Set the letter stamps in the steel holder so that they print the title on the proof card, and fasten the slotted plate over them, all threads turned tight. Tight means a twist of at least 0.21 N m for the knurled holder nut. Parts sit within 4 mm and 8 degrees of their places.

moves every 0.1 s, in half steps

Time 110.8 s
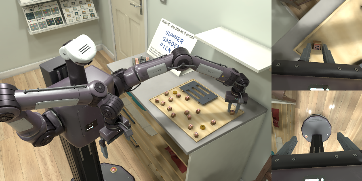C538 R472695409500600500429500430110e398607381 L629745504500600501404500526030e547650500

hold
hold
hold
hold
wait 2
L497496501500500500492
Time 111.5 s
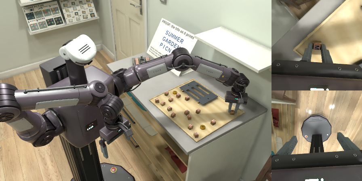C538 R472695409500600500429500430110e398607381 L629745504500600501404500526023e547650500

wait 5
L496496499
hold
L496496499
hold
hold
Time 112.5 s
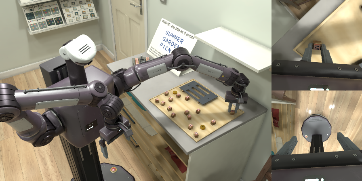C538 R472695409500600500429500430110e398607381 L629745504500600501404500526023e547650500

L496484499
L496470499
L494462501500498500500
L487462506500494500500
L470474521500482500500
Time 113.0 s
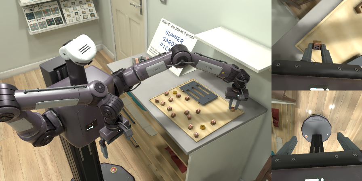C538 R472695408500600500429500430110e398607381 L628738505500600501403500524023e545645500

L450488539500468500500
L429496564500450500500
L414496583500436500500
L406496591500430500500e451458578
L402498594500428500500
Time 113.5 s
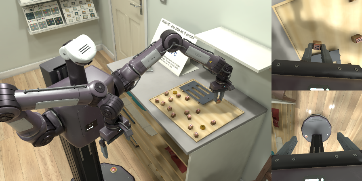C538 R472695409500600500429500430110e398607381 L612737521501600500402501481023e534631516

L402498594500428500500
L402498594502428501500
L402498594501426503500
L402498594500426500500
L403498596500428500500
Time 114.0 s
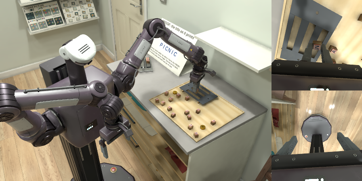C538 R472695409500600500429500430110e398607381 L583737550501600500444501417023e516624536

L405496598500428500500
L407492597502428501500
L412488600502428501500
L419486605500428500500
L423484610500428500500
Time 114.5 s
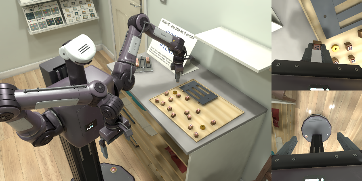C538 R472695408500600500429500430110e399607381 L558735578500600500511500401023e498623546

L426486612500428500500
L426488612500428500500
L425492611500428500500
L426496612503428499500
L426498612502428501500
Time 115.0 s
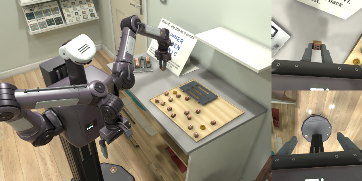C538 R472695409500600500429500430110e399607381 L538733609500600500573500432023e489630554

L427498610500428500500
L428498609501430498500
L429500604502432501500
L442500588502444501500
L459498569502458501500
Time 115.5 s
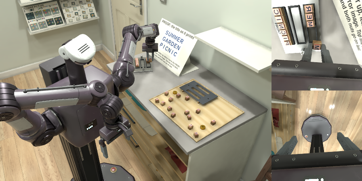C538 R472695409500600500429500430110e399607381 L519733639500600500600500491023e491646563

L477496542502474501500
L492496519503488499500
hold
hold
hold
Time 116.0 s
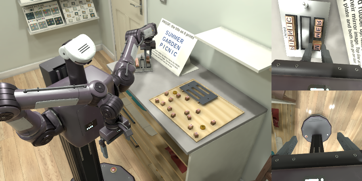C538 R472695409500600500429500430110e399607381 L516733645500600501600500504023e493652565

L498500499
hold
L498504499498500499500
L499510497
L499522497
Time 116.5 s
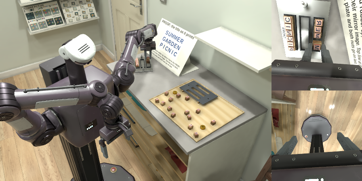C538 R472695409500600500429500430110e399607381 L517735645501600500600499504023e494653565

L498530499499500502500
L498532499
L500528500
L498520499
L497512501
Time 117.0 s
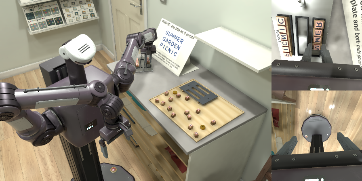C538 R472695409500600500429500430110e399607381 L517742645500600499600500504023e494658566

L497510501
L497508501
hold
L498500499
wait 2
L498500499500500500510
L498500499500500500507
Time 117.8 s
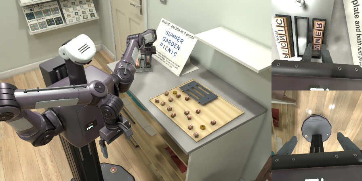C538 R472695409500600500429500430110e399607381 L517744645500600499600500504023e495660567

hold
hold
hold
hold
L497492498
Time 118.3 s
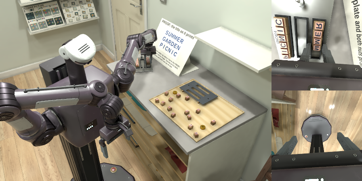C538 R472695409500600500429500430110e399607381 L517744645500600499600500504030e495660567

L497482498
L498468499
L498454499
L497454498
L497470498
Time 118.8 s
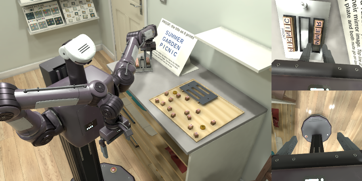C538 R472695409500600500429500430110e399607381 L516735645500600500600500504030e495655565

L497484498
L499494497
hold
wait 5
L499500497
hold
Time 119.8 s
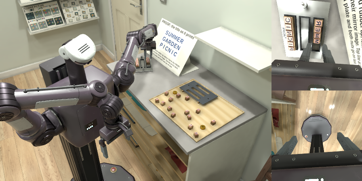C538 R472695409500600500429500430110e399607381 L517734645500600499600500504030e495654565

hold
hold
L498498496
L500498493 B499501501
L504498491 B498502502
L505498489501502498500 B496502502
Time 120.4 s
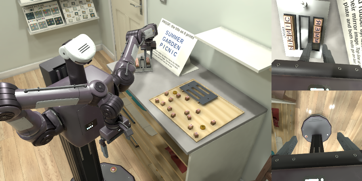C538 R473695409500600500429500429110e399607382 L517734645500600500600500504030e494653566

L507500486 B495503503
L509498479 B494504504
L514498476498502499500 B492504504
L515498474 B491504505
L517498471500502500500 B490505506
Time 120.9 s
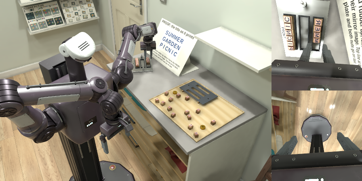C538 R472695414500600500430500428110e399607386 L517734645501600499600499503030e489647569

L519498467500502500500 B490506507
L520500466500504500500 B489507507
L521500464e492490497 B488507507
L524498460500502500500 B487507508
L525498459498504499500 B487507508
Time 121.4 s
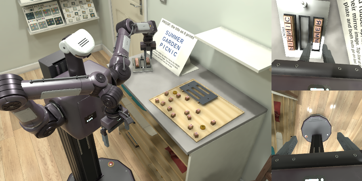C538 R472695424500600500432500426110e399607392 L517734645500600500600500504030e481642577

L525498459 B487508508
L526498457500504500500 B486508508
L528498458 B486508509
L526500457498504499500 B486508509
L526498457 B486508509
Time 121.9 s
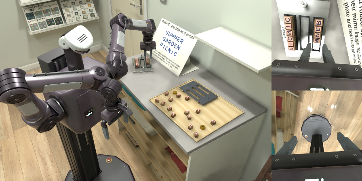C538 R471695433500600500435500424110e399607400 L517734645500600500600500503030e473638585

L525498459500502500500 B486508508
L525498459500504500500 B487508508
L524498460 B487507508
L523498462500502500500 B488507508
L521498464500504500500 B488507507
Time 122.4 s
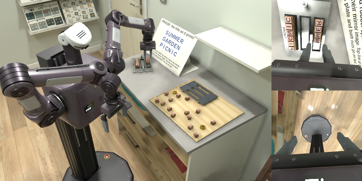C538 R469695444500600500437500422110e399607407 L516733645500600500600500504030e465636594

L522500467 B489506507
L520500470498502499500 B490506506
L516498472 B491506506
L515498474500502500500 B492505505
L512498479 B493504504
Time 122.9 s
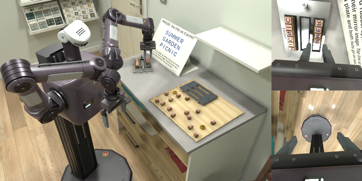C538 R469695450500600500439500421110e399607413 L516734645500600499600500504030e461635600

L509498482500502500500 B494503504
L505498484 B495502503
L505498489 B496502502
L503498492
hold
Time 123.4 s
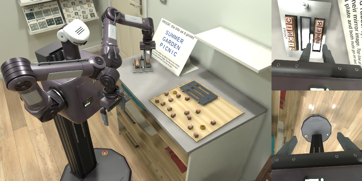C538 R468695453500600500440500420110e399607415 L516734645500600499600500504030e459634603

hold
hold
hold
L497498501
hold
hold
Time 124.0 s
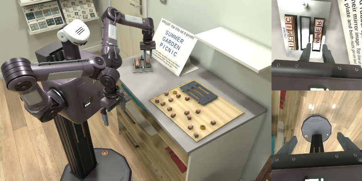C538 R468695453500600500440500420110e399607415 L516734645500600499600500504030e459634603

hold
R497498498
R496494499
R497488501e503488502 Le504496505
R497484501e506480502 L497500501e504492508
R497482501e504478501 Le504490508
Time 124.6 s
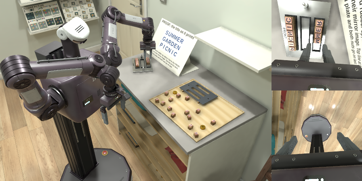C538 R468693453500600500440500420110e399605415 L516734645500600499600500504030e459633604

R498478499e503478502 Le506490506
R498474499e502474501 Le504488508
R496470499e502470501 Le506486509
R496468499e502468501 Le508484510
R497464501e503464502 Le508484510
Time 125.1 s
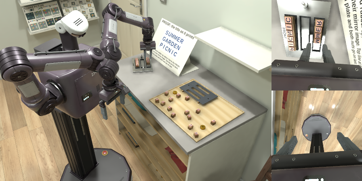C538 R468685453500600500440500420110e399598415 L516734645500600499600500504030e461629606

R498462499e503462502 Le508482510
R497460498e503460502 L498500499e509482511
R496458499e502460501 Le511482509
R497458501e502460501 Le511482509
R497456501e502460504 Le511482509
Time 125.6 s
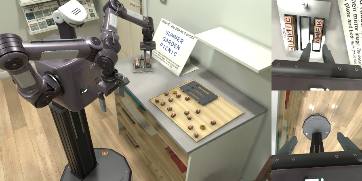C538 R468673453500600500440500420110e399587415 L516734645500600499600500504030e463624608

R497456498e501458503 Le511482509
R497456498e501458503 Le512482508
R496456499e503458502 Le512482508
R497458501e503458502 Le513482506
R497460501e503460502 Le513482506
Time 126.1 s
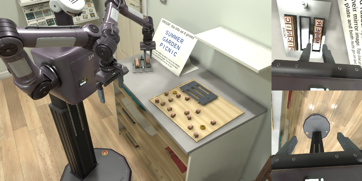C538 R468662453500600500440500420110e398575416 L516734645500600499600500504030e466619610

R496462499e503460502 Le513484506
R496462499e504460501 Le513484506
R497464498e507460500 Le516484505
R497468498e507462500 L497496501e514484504
R497472501e506468502 Le512488503
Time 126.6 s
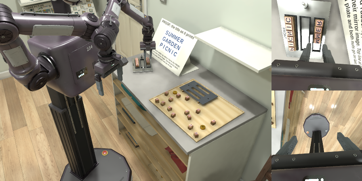C538 R468651453500600500440500420110e399564415 L516734645500600499600500504030e469614612

R497476501e503474502 Le511490502
R496478499e502480504 Le509492501
R496482499e501484503 L497496498e507494500
R497486501e503488502 Le506496502
R498490499e503490502
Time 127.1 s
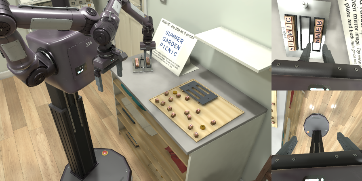C538 R468647453500600500440500420110e399559415 L516734645500600499600500504030e471612612

hold
hold
R496498499
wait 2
L500494486
L505490467500498500500
